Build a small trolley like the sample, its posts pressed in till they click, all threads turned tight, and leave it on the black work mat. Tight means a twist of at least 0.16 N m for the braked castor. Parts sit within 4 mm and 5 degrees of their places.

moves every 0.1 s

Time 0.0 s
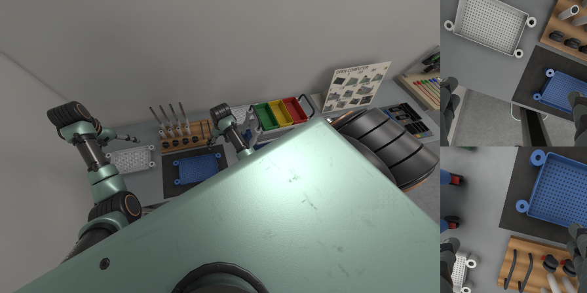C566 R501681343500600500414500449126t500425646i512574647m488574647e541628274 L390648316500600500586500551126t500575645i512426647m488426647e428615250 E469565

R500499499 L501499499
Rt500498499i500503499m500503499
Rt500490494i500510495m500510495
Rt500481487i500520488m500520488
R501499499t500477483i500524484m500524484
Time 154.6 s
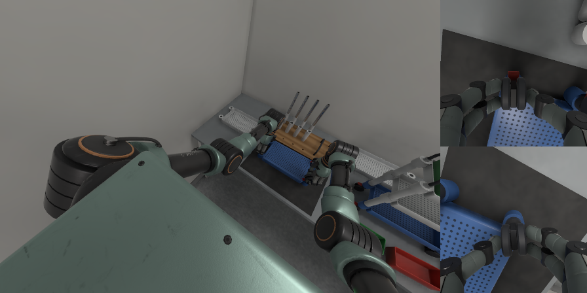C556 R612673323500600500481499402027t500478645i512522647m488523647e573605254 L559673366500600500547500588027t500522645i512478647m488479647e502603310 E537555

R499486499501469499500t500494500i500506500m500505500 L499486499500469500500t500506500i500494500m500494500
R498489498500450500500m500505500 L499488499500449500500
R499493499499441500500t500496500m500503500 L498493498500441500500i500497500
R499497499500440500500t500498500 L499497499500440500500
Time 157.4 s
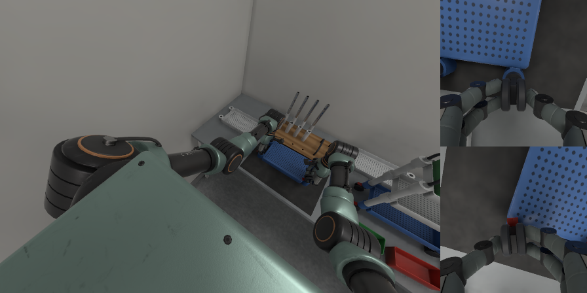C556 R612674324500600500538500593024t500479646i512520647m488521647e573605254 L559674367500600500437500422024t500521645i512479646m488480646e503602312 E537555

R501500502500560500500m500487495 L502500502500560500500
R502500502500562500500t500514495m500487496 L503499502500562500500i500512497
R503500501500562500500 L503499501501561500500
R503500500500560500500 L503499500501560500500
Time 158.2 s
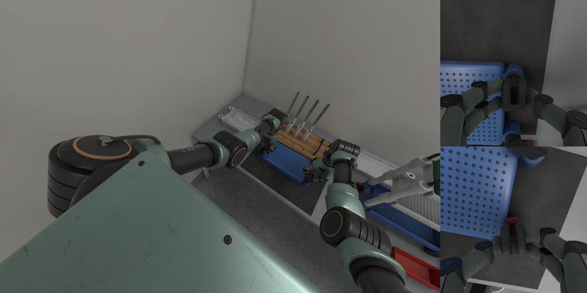C556 R615674325500600500586500449023t500480645i512519646m488520647e576602256 L562674367500600500431500572023t500521645i512480647m488481646e506597314 E537555

R502500497500560500500 L502499496501561500500
R502500496500561500500 L502499495500561500500
R501500496500562500500 L501500495500562500500
R500500496500559500500t500511496i500491497m500490497 L501499495500559500500t500489496i500509497m500507498
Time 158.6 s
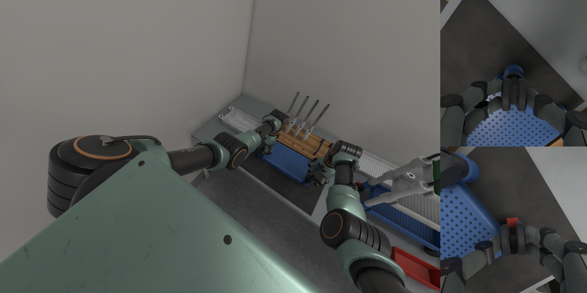C556 R616674324500600500529500404023t500480645i512519646m488520647e577602255 L563674366499600500499500600023t500521645i512480647m488481646e506598313 E537555

R500499497500539500500t500504499i500497499m500496499 L501499496500539499500t500496499i500504499m500503499
R500498498501517500500t500499500i500501500m500501500 L501498497500517499500t500501500i500499500m500499500
R500494499t500498500i500502500m500502500 L501493498t500502500i500498500m500498500
R500489499500497500500t500497500i500503500m500503500 L501489498500497500500t500503500i500497500m500497500
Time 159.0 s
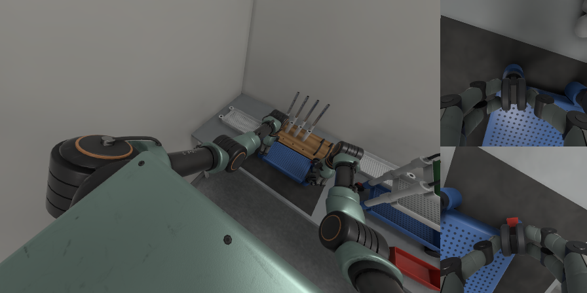C556 R616674322500600500483500401026t500478646i512521647m488522647e576604254 L563674365500600500543500590027t500522645i512478647m488479646e505600311 E537555

R499486499500478500500t500496500i500504500m500504500 L500486498500478500500t500504500i500497500m500496500
R498486499500456500500t500494500i500506500m500505500 L499486498500456500500t500505500i500495500m500494500
R498491499500443500500 L498490499500443500500t500504500
R499494499500439499500i500503500 L498495499500439500500t500503500
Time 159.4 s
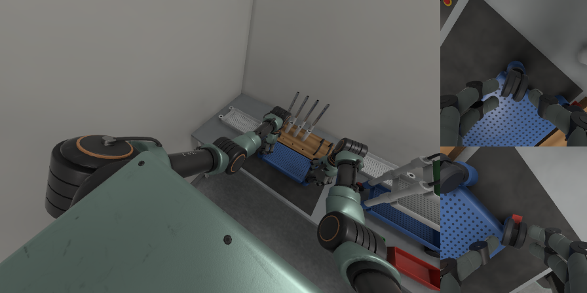C556 R616669323500600500523500403035t500473646i512525647m488526647e575604254 L563669365500600500505500600035t500526645i512475647m488475646e505601310 E537555

R499498499500438500500 L498498499500438500500
R499499498500439500500 L498499499500439500500
R500499499500440500500 L499499499500440500500
R499499498500440500500 L499499498500440500500
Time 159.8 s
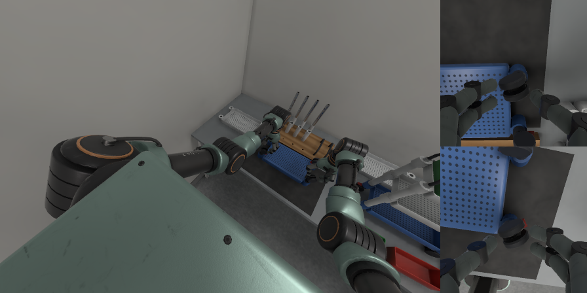C556 R616669322500600500593500464039t500471646i512527647m488528647e575604254 L563669365500600500421500561039t500529645i512472647m488473647e505601310 E537555

R499498499500440500500 L499499498500440500500
R499499498500440500500 L498499498500439500500
R499499498500439500500 L498499499500438500500
R499499498500440500500 L499499499500440499500
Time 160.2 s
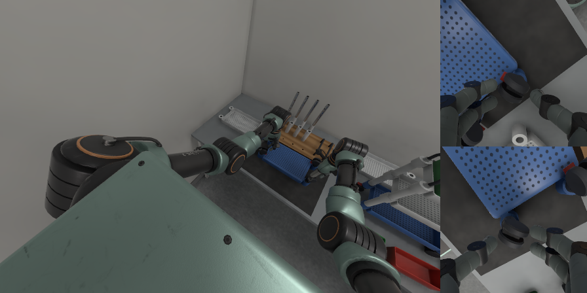C556 R616669322500600500589500546039t500471646i512527647m488528647e575604254 L563669365500600500402500480039t500529645i512472647m488473647e505601310 E537555

R500499499500439500500 L499499499501440499500
R500500499500438500500 L499500498500439500500
R500501499500446500500 L499501498500446500500
R499501498500467500500 L500500499500467500500
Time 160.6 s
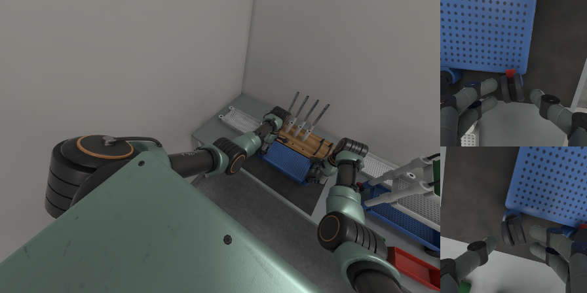C556 R616669322500600500526500596039t500471646i512527647m488528647e575604254 L563669365500600500448500415039t500529645i512472647m488473647e505601310 E537555

hold
hold
hold
R498505499501498500500t500505500i500495500m500494500 L499505500500498500500t500495500i500506500m500505500
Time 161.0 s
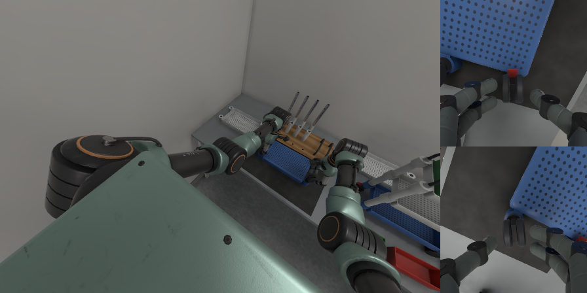C556 R616670322500600500516500599039t500471646i512527647m488528647e575604254 L563670365500600500457500410039t500529645i512472647m488473647e505601310 E537555

R498510500501497500500 L499510500500496500500
R499511499500497500500t500505500i500495500m500494500 L498511500500496500500t500495500i500506500m500505500
R500507500t500505500i500495500m500494500 L499507500t500495500i500506500m500505500
R499504499t500505500i500495500m500494500 L499503499t500495500i500506500m500505500
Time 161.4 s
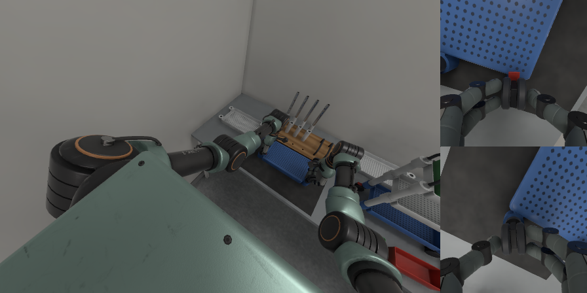C556 R616674322500600500512500599027t500477645i512522647m488521647e576604254 L563674365500600500461500408028t500523645i512479647m488478647e505599312 E537555

R499501498500504500500t500505500i500495500m500494500 L499500498500504499500t500498500i500506499m500505500
R498500497500524500500t500501500i500499500m500498499 L498500497500524500500t500501500i500501499m500505500
R498500495500546500500t500506497i500495498m500493497 L496500496500546500500t500496498i500505498m500502499
R496500495500558500500t500512496i500492497m500489496 L496500495500558500500t500490497i500509497m500505498
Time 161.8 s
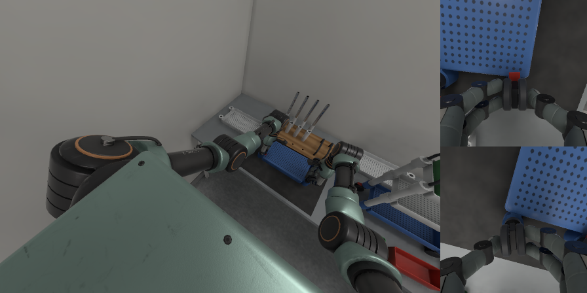C556 R616674322500600500533500594025t500478646i512520647m488520648e575605253 L563674365500600500442500418026t500523646i512480647m488481647e505600311 E537555

R496500495500560500500t500515494i500489496m500487495 L495500496500560500500t500484495i500513496m500508497
R495499496500562500500 L494499497501562500500t500485495m500509497
R494499497500561500500 L494499499501561500500m500509497
R495499499500560500500m500487496 L495499500500560500500i500513496
